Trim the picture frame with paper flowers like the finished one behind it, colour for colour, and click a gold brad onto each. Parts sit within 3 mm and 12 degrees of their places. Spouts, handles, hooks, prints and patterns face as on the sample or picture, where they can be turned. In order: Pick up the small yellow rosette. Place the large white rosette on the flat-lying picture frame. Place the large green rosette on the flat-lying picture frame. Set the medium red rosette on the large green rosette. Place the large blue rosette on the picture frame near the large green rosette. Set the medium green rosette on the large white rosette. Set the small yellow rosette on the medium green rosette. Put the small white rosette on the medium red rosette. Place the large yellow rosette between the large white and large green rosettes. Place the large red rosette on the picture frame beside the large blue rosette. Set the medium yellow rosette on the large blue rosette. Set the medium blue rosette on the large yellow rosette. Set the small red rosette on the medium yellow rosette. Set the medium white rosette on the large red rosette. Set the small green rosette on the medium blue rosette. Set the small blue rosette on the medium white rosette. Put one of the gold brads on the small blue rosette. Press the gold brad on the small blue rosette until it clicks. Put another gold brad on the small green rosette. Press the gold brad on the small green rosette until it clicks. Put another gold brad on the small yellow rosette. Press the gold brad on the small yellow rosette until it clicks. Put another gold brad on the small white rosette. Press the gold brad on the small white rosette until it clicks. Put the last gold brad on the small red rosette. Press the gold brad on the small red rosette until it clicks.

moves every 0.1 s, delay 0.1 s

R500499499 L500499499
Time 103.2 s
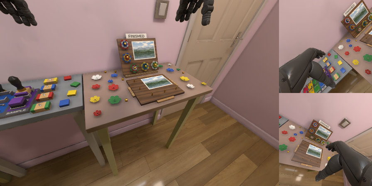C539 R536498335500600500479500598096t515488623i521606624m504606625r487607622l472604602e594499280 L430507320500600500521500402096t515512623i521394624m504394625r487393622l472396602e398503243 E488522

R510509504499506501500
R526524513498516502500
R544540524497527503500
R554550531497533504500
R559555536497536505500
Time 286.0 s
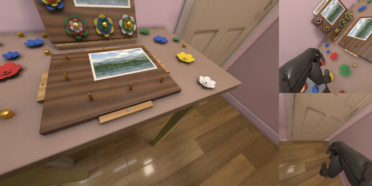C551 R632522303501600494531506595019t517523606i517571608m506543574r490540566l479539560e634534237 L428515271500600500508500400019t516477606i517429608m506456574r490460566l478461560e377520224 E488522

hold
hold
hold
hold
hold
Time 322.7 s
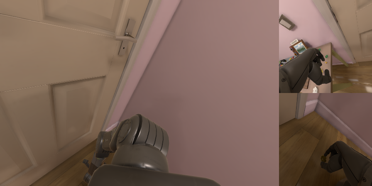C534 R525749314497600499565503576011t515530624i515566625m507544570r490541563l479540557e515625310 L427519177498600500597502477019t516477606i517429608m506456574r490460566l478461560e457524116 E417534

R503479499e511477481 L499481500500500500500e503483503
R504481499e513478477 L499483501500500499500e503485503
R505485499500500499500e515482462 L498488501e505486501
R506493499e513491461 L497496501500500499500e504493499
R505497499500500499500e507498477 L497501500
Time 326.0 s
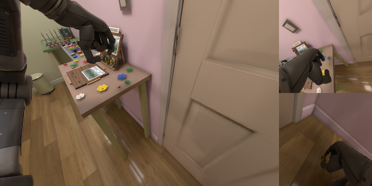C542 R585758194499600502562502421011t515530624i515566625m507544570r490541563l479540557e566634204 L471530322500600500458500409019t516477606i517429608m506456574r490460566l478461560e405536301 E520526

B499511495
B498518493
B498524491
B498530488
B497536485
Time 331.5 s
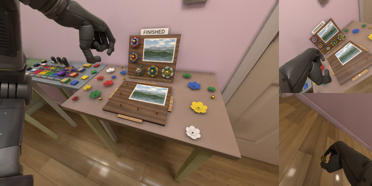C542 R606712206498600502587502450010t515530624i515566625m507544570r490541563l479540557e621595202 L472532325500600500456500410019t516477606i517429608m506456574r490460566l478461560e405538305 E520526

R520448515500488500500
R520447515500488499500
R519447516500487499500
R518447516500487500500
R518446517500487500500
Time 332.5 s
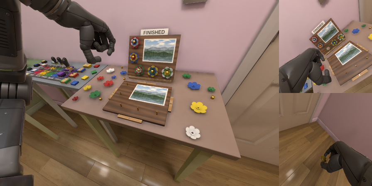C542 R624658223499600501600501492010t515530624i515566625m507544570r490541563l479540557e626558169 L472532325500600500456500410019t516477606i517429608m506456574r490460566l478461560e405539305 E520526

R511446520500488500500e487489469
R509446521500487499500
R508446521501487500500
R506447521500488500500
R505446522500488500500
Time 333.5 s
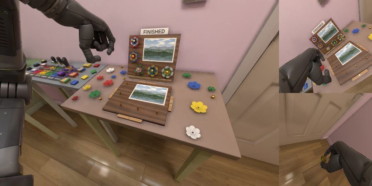C542 R631603246499600500594501534010t515530624i515566625m507544570r490541563l479540557e622555160 L472532325500600500456500410019t516477606i517429608m506456574r490460566l478461560e405538305 E520526

R491449527500487500500
R489449527500488500500
R486450527500488499500
R483452528501488499500
R479454529501488500500e511490544
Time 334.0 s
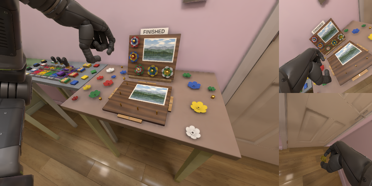C542 R626577260500600500584500554010t515530624i515566625m507544570r490541563l479540557e628554177 L472532325500600500456500410019t516477606i517429608m506456574r490460566l478461560e405538305 E520526

R476456530500488500500e507486548
R473457530500488500500e504483549
R470459530500488500500e501482549
R467462529500488500500e497479547
R465465529500488500500e494476543
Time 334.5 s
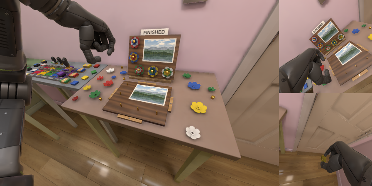C542 R613556276499600500570501571010t515530624i515566625m507544570r490541563l479540557e630545202 L472533325500600500456500410019t516477606i517429608m506456574r490460566l478461560e405539305 E520526

R464469528501488499500e490471535 Le500500500
R464473526501489499500e488470530
R469479521501491500500e489475522
R476484515500494500500e490479516
R486491508500496500500e494487507
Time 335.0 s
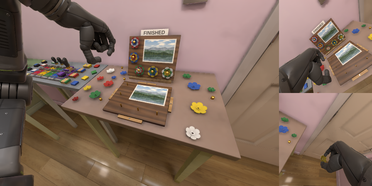C542 R596543290500600500556500583010t515530624i515566625m507544570r490541563l479540557e625532216 L472533325500600500456500410019t516477606i517429608m506456574r490460566l478461560e405539305 E520526

hold
hold
hold
hold
hold
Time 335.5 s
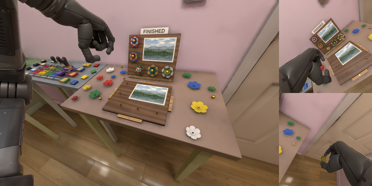C542 R594540291500600500554500584010t515530624i515566625m507544570r490541563l479540557e624529216 L472532325500600500456500410019t516477606i517429608m506456574r490460566l478461560e405538305 E520526

hold
R499499499
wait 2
R496497501
R493496503500499500500
R494496503
hold
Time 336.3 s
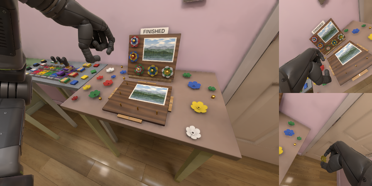C542 R592540292500600500553500585010t515530624i515566625m507544570r490541563l479540557e623529218 L472532325500600500456500410019t516477606i517429608m506456574r490460566l478461560e405538305 E520526

hold
hold
L498501502t499505500i499494500e495500497
L497503507500499500500t499510503i499490503e491500495
L494507514500498500500i499492503e487499492
L491512522500498500500t499505503e484500490
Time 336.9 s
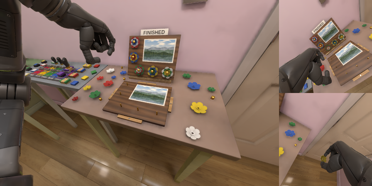C542 R592540292500600500553500585010t515530624i515566625m507544570r490541563l479540557e623529218 L471534327500600500457500410030t516484608i516422609m506456574r490460566l478461560e402538303 E520526

L488515531500497500500e481501488
L485519538500496500500e485505491
L484521542501496500500e491510496
L483523545501496500500
L483523546501495500500
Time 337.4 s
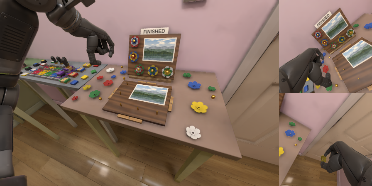C542 R592540292500600500553500585010t515530624i515566625m507544570r490541563l479540557e624529218 L464543346500600499463499407034t515487610i516420611m506456574r490460566l478461560e396541300 E520526

L484523545501495500500
L484523544501495500500
L484523545501496500500
L483523546501496500500
L484523545501495500500
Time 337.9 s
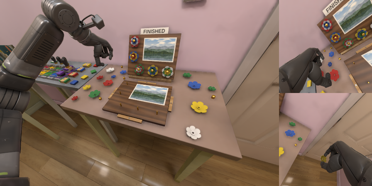C542 R592539292500600500553500585010t515530624i515566625m507544570r490541563l479540557e623528218 L456555370500600500470499405034t515487610i516420611m506456574r490460566l478461560e398547302 E520526

L484524545501495500500
L484524545501495500500
L485524542501496500500
L487525538501496500500
L490524529501497500500
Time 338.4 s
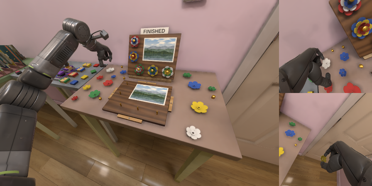C542 R592539292500600500553500585010t515530624i515566625m507544570r490541563l479540557e624528218 L448568393500600499478499403034t515487610i516420611m506456574r490460566l478461560e406550307 E520526

L493522520501498500500
L497516511
L500510504
L500503500
L500500499
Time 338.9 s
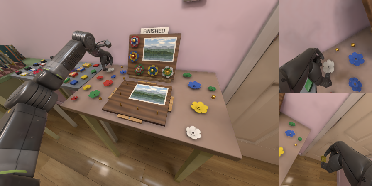C542 R592539292500600500553500585010t515530624i515566625m507544570r490541563l479540557e624528217 L445578401500600500480500402034t515487610i516420611m506456574r490460566l478461560e409553309 E520526

hold
hold
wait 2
L502498498
hold
hold
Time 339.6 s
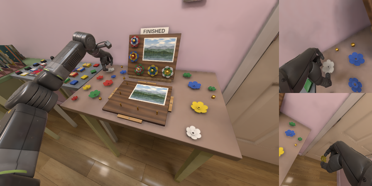C542 R592539292500600500553500585010t515530624i515566625m507544570r490541563l479540557e624528217 L445578401500600500480500402034t515487610i516420611m506456574r490460566l478461560e409553309 E520526

hold
L499505499
L498510499
L498511499
L500507499t501497497i500502497
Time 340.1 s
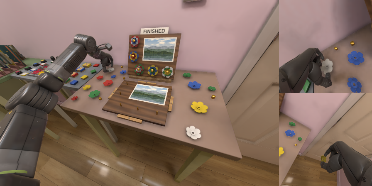C542 R592539292500600500553500585010t515530624i515566625m507544570r490541563l479540557e623528218 L445581401500600500480500402034t515487610i516420611m506456574r490460566l478461560e408555308 E520526

L500504499t501495496i500504497
L500501499t501496497i501504498
Lt500499500i500501500m500500499
Lt500499500i500502499m500500498r500500498l500500498
Lt500498499m500500497
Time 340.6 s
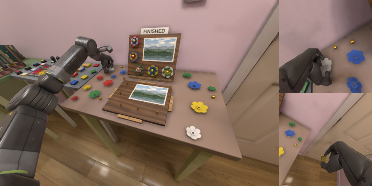C542 R592539292500600500553500585010t515530624i515566625m507544570r490541563l479540557e624528218 L445583401500600500480500402028t516483607i516423608m506456573r490460565l478461559e408556308 E520526

Li500502499m500500497r500500497l501500498
Lr500499498l501500498
Lt500499500i500502500
L500496499m500500499
L501491498
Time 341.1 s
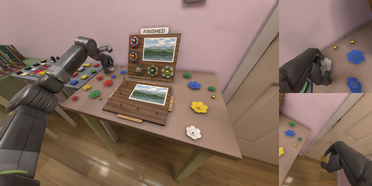C542 R592539292500600500553500585010t515530624i515566625m507544570r490541563l479540557e623528218 L445583401500600500480500402026t516481606i516424607m506456570r490459562l479461556e408555308 E520526

L503482495
L506475490500501500500t500499500i500502500e500488499
L514475478500502500500
R500499498 L521479467500503500500t500498500
L527487458500505500500
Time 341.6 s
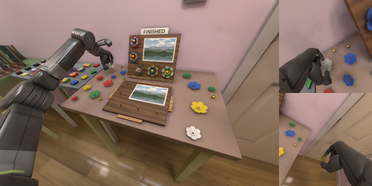C542 R592540292500600500553500585010t515530624i515566625m507544570r490541563l479540557e624529217 L450573393500600500478500403025t516481606i516426607m506456570r491459562l479461556e405552307 E520526

L529494455499505500500
L530498453499505499500m500500501l500500501
L530498453499506499500t501500500r500500501
L530498453499506500500m500500502e493499495
L531498453499506500500i500500499l500500501e496497497
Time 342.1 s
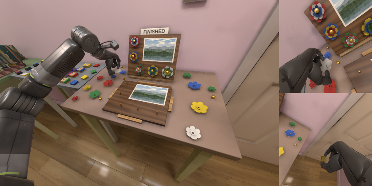C542 R592540292500600500553500585010t515530624i515566625m507544570r490541563l479540557e624528218 L465571370500600500468500405024t517480607i516426607m506456571r491459563l479461557e399553303 E520526

L531498453500505500500i500499500r499500501
L531499453499505500500t499500500m500500501
L531498453499505500500
L531498453499506500500i500501500
L530498454500506500500t500499500i500502500
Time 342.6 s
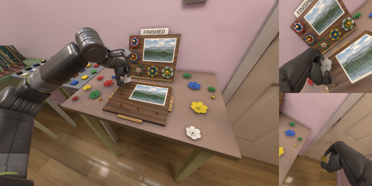C542 R592540292500600500553500585010t515530624i515566625m507544570r490541563l479540557e624529218 L481571346499600500460500409025t516481607i516425608m506456572r490459564l479461558e400553304 E520526

L530497454500506499500m500500499r500500499e514494508
L530497454499505499500l500500499e518493510
L530498454499505500500e522493512
L529499455499505500500e526492512
L527498458500505500500r500500501l501500500
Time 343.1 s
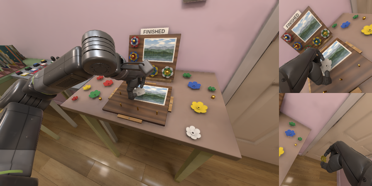C542 R592540292500600500553500585010t515530624i515566625m507544570r490541563l479540557e623529218 L496570322500600500451500413024t516480607i516426608m506456572r490459563l478461557e410549309 E520526

L522498465500504500500l501500501
L518498472500504500500m500500501
L512499481
L507499488499501500500i500500499
L502499494
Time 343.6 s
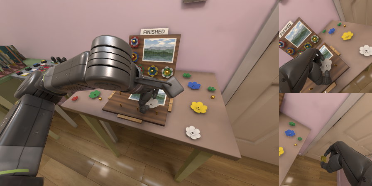C542 R592540292500600500553500585010t515530624i515566625m507544570r490541563l479540557e623529218 L505570309500600500447500415024t516480607i516426608m506456572r490459564l479461558e420546313 E520526

hold
L499499499500501500500t500500499r500500501
Li500500501
Li500501501
L501500498t500499500i500502500r500500499
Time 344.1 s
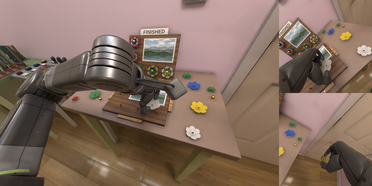C542 R592540292500600500553500585010t515530624i515566625m507544570r490541563l479540557e623529218 L505570309500600500446500416024t516480606i516425608m506456572r490459565l479461558e420546313 E520526

L504501496m500500499l500500499
L507503495i500501499
L507504495
L506505495
L505506495t499500500
